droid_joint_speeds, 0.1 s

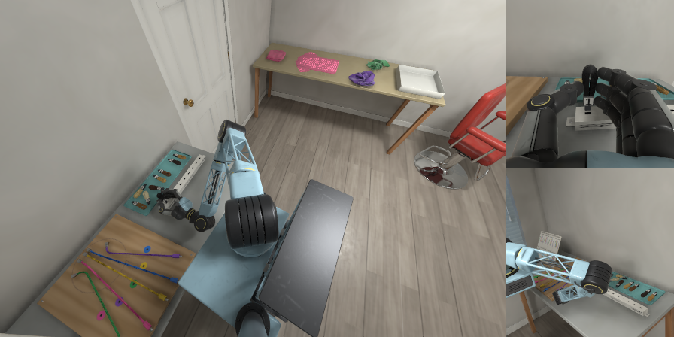R joints 52 100 31 132 -48 -99 30, 600 17 81, 100 2 0, 2 -100 1, 20, tips 0 -23 176, 30 21 178, 0 20 178, -30 19 178. Torso joints 699. Base. Camera -25 141 969, 28 -50 -82, -87 -49 0

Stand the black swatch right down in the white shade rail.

[0.00, 0.06, -0.05, -0.07, -0.13, -0.04, 0.06, 0.96, 0.000, 0.000, 0.000, 0.000, 0.000, 0.000, 0.000, 0.000, 0.000, 0.000, 0.000, 0.000, 0.000, 0.000, 0.000, 0.00]
